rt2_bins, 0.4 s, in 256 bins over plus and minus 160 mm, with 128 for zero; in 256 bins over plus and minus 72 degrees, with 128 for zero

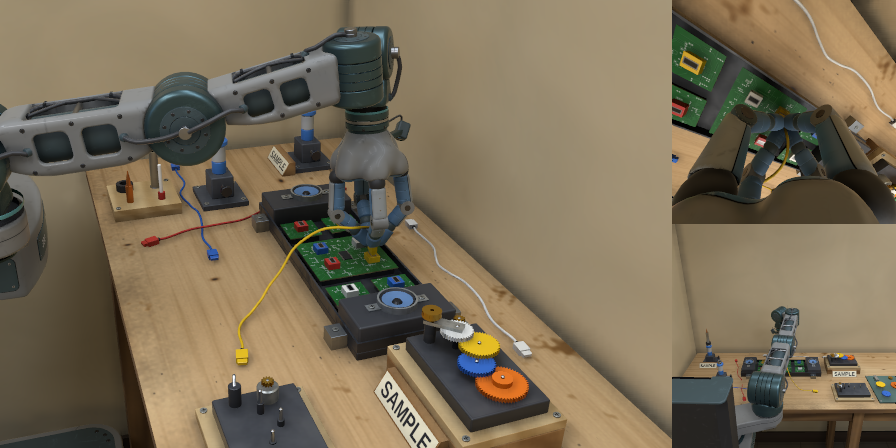R 622 -212 843, 4 -12 -99, -14 -98 11, 2, tips 0 -12 153, 12 0 154, 0 9 152, -7 0 152. Base. Camera 236 -1133 1359, 30 84 -45, 94 -33 3

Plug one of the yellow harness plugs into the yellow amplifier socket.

0 128 128 124 128 128 128 254 128 128 128 128 128 128 128 128 128 128 128 128 128 128 128
